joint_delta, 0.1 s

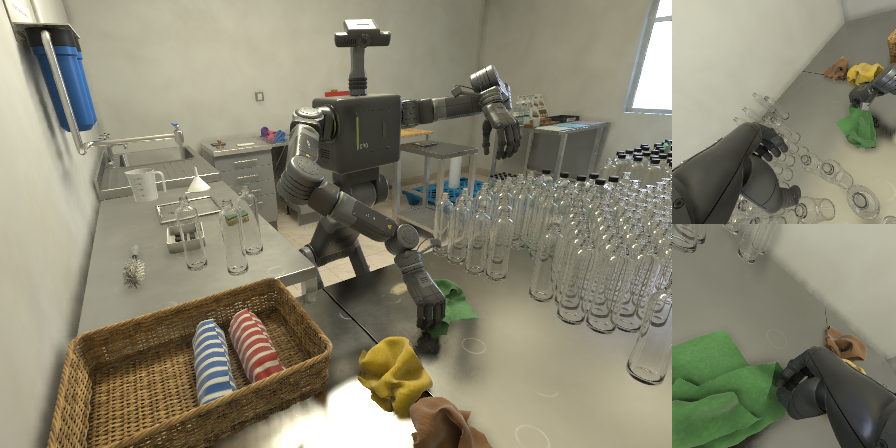R joints 72 37 -111 86 27 -50 95, 541 -207 14, 4 -1 -100, 99 -15 4, 0, tips 15 46 121, 22 56 124, 3 54 124, -12 52 122, -27 55 110. L joints 99 52 -78 119 78 -77 46, 438 149 383, 0 0 -100, -92 39 0, 51, tips 15 -14 124, 21 -80 125, 4 -80 125, -13 -81 122, -27 -83 110. Torso joints 363. Base. Camera 1037 -816 604, -77 52 -38, 57 82 -4

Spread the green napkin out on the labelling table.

R506505501509507494495500t503520490i498485494m501495498r500500500l500500500 L500500500500500500500501t500500500i500500500m500500500r500500500l500500500 B500500500
